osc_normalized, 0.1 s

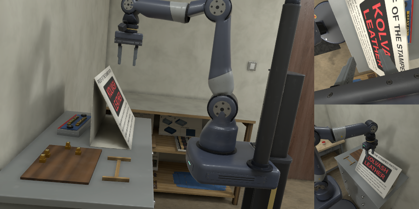R 466 -117 1262, 0 0 -100, 100 2 0, 50. Base. Camera 377 1059 1379, -5 -97 -23, -99 2 11

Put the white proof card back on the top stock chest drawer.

done
